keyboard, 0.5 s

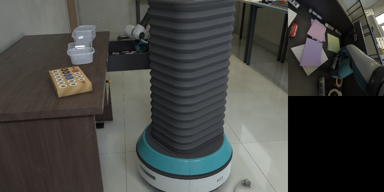R -27 545 1790, 24 97 -8, 30 0 96, 38, tips 15 10 124, 15 83 125, 6 44 75, -10 40 66, -21 39 60. Base. Camera 1141, -1 42 91, 100 3 0

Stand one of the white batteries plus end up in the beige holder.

> x19 thumb 0 5 0 index 0 -7 0
